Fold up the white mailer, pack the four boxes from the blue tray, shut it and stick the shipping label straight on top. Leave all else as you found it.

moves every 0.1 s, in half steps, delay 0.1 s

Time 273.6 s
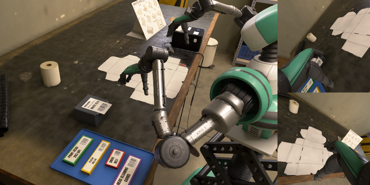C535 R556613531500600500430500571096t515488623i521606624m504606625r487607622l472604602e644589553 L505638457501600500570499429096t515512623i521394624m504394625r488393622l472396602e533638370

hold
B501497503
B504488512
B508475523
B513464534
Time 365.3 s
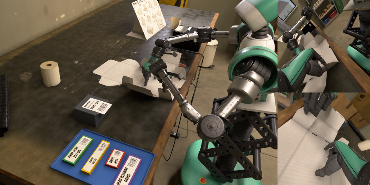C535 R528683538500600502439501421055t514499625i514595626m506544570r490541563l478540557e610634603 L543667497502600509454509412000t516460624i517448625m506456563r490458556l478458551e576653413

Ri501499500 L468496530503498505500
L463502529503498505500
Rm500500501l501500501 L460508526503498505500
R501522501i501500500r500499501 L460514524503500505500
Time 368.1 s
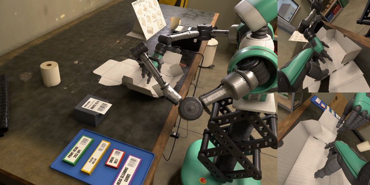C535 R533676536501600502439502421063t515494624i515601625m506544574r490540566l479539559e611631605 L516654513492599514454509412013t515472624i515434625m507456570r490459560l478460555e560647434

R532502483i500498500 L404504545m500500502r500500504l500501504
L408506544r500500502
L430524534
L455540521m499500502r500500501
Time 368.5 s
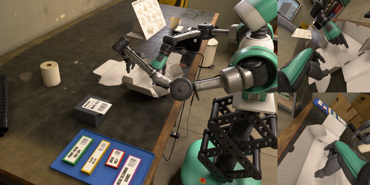C535 R538676533501600502439502421059t515495624i515594627m506544574r490540566l479539559e613630608 L498654521493599514454509412014t515473624i515433626m507456573r490460565l478461559e552637452

L476532508
Lm500500501
hold
R501500501
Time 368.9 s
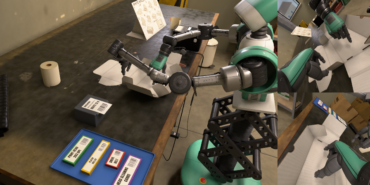C535 R538676533501600502439502421059t515495624i515594627m506544574r490540566l479539559e613630608 L492660524492599514454509412014t515473624i515433626m506456574r490460566l478461560e551633458

hold
hold
hold
R500502500 L503500500
hold
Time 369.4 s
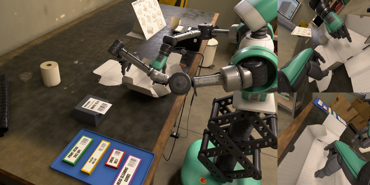C535 R538676533501600502439502421059t515495624i515594627m506544574r490540566l479539559e613630608 L492660524492599514454508412014t515473624i515433626m506456574r490460566l478461560e551634458

hold
hold
R500520500 L499524501
R500540500 L497544503
R500546500 L499550501
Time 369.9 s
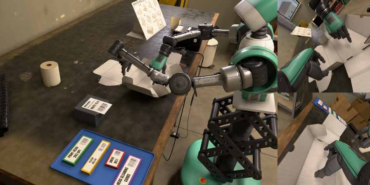C535 R538678533501600502439502421059t515495624i515594627m506544574r490540566l479539559e613631608 L492661524492599514454508412014t515473624i515433626m506456574r490460566l478461560e552634458

R500536500 L499540499
R503522500 L500522500
Rt500502500i500508498 L500508500
Rt500506501i500502499m500500499r500500499
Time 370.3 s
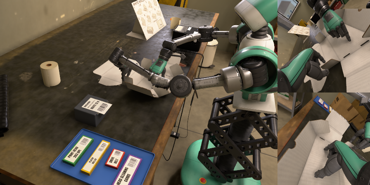C535 R538683533500600501439500421059t515495624i515594627m506544574r490540566l479539559e614634607 L492669524492599514454508412014t515473624i515433626m506456574r490460566l478461560e553637458

Rt501511502i501497501m500500497r500500497l500500498
Rl501500497
Rt501510502m500500497r500500497
Rt501511502i501495501m500500497r500500497l501501497 L494500500
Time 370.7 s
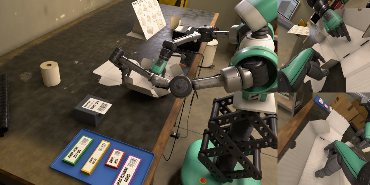C535 R538683533500600501439501421058t514496624i515595627m506544572r490540564l479539558e614634607 L493670524492599514454508412014t515473624i515433626m506456574r490460566l478461560e553638458

Rt501512501i501493501m500500497r500500497
Rt501514501i501492501m500500497r500500497l500500498
Ri501491501m500500497r500500497l500500498
Rt501511501i501493501m500500497l500500498
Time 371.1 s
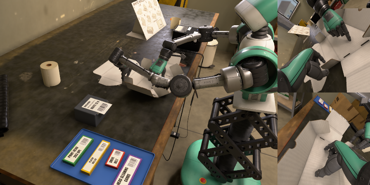C535 R538683533500600501439501421057t515497625i515595627m506544568r490540560l479540554e614634607 L492670525492599514454508412014t515473624i515433626m506456574r490460566l478461560e553637459

Rt500507501i500495501m500500497r500501498l500501498
Rt500503501i500499501m500501498 Lt500496501i500506500
Rt500502500i500501500m500501500r499502500l500501500
R500522503t501501500m500500502r499501501l500500502 Lt500496500i500507499
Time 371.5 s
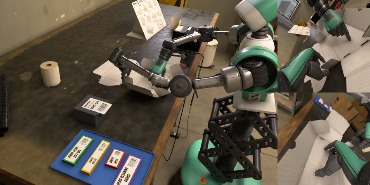C535 R538683533500600501439501421056t514498625i514595627m506544564r490540558l479540552e614634607 L492670524491599514454508412012t515472624i515434626m506456574r490460566l478461560e553637458

R500522503t501505501i501498500m500499503r500501502 Lt500494500i500507500
Rt501507501i501496500m500500501r500501500l500501500 Li501506500
Ri500497500m500500498r500501498 Lt500495500i501505500
Ri500497500l500501498 Lt500495500i501506500
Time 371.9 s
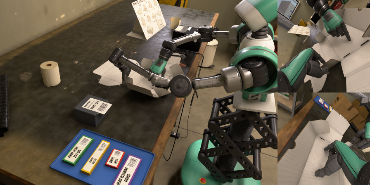C535 R538683533500600501439501421056t515497625i515593627m506544567r490542559l478541554e614634607 L492670524492599514454508412002t515466625i516443626m506456574r490460566l478461560e553637458

Rt500509501m500501498r500501498 Lt500495500
Rm500501498 Lt500495500
Rr500501499l500500499 L497502500t501493498i501507498
Lt502483493i503517493m500500497r500500497l501499498
